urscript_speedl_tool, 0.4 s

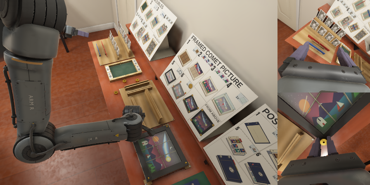R -28 771 339, 0 100 0, -29 0 -96, 24. L -374 635 1012, 76 53 38, 60 -34 -72, 94. Base. Camera 807, 0 78 62, 100 1 0

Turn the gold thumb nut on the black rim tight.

speedl(in_tool([0.000, 0.001, 0.000, 0.00, 0.00, 1.69]), a=5) # right
rq_move(164) # right
speedl(in_tool([0.000, 0.000, 0.000, 0.00, 0.00, 0.00]), a=5) # left
rq_move(0) # left
set_base([0.000, 0.000, 0.000])
